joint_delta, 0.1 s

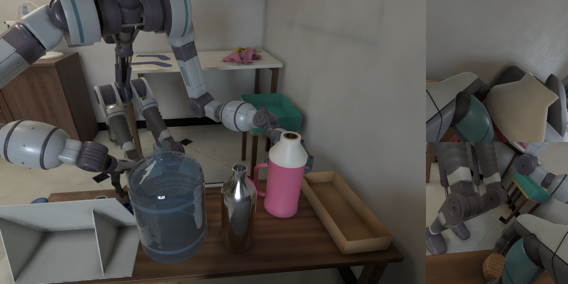R joints 45 65 -59 122 80 -52 -73, 334 -201 42, 0 1 -100, -34 94 1, 48, tips 19 17 153, 30 86 155, 5 85 155. L joints 29 14 6 104 52 -33 39, 748 248 188, 53 -78 -34, -83 -56 -1, 112, tips 21 11 152, 29 -122 156, 5 -120 155. Torso joints 334. Camera 1177 -389 696, -70 51 -50, 60 80 -2

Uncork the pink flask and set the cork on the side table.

R503510506518503496514511t501498500i500507499m500508500 L500499501500500499502485t501466504i500519503m500514500
